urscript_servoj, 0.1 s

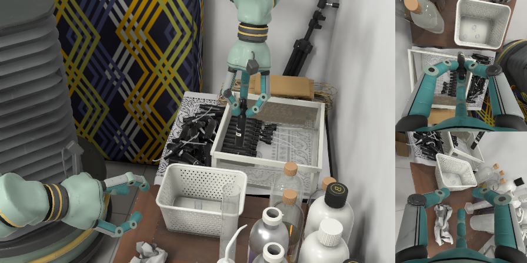R joints 62 2 -62 30 -84 77 147, 620 91 616, -4 88 -47, 98 12 16, 50, tips 0 -33 147, 28 16 147, -28 17 146. L joints 63 54 -56 78 -132 104 -113, 570 393 670, 15 -20 -97, -16 -97 17, 14, tips 0 15 146, 13 -7 146, -13 -8 146. Torso joints 140. Camera 1201 -183 1237, -65 47 -60, 58 81 1
servoj([1.0812, 0.0436, -1.0750, 0.5201, -1.4582, 1.3424, 2.5600]) # right
rq_move(166) # right
set_thumb([0.000, -0.033, 0.147]) # right
set_index([0.028, 0.016, 0.147]) # right
set_middle([-0.028, 0.017, 0.146]) # right
servoj([1.1023, 0.9400, -0.9771, 1.3584, -2.3073, 1.8068, -1.9692]) # left
rq_move(230) # left
set_thumb([0.000, 0.015, 0.146]) # left
set_index([0.013, -0.007, 0.146]) # left
set_middle([-0.013, -0.008, 0.146]) # left
set_torso([0.140])

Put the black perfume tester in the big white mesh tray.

servoj([1.0813, 0.0435, -1.0750, 0.5192, -1.4581, 1.3430, 2.5591]) # right
rq_move(165) # right
set_thumb([0.000, -0.034, 0.147]) # right
servoj([1.1711, 0.9608, -1.0551, 1.1874, -2.3360, 1.8497, -2.0717]) # left
rq_move(255) # left
set_thumb([0.000, 0.003, 0.140]) # left
set_index([-0.003, 0.002, 0.136]) # left
set_middle([0.002, 0.001, 0.137]) # left
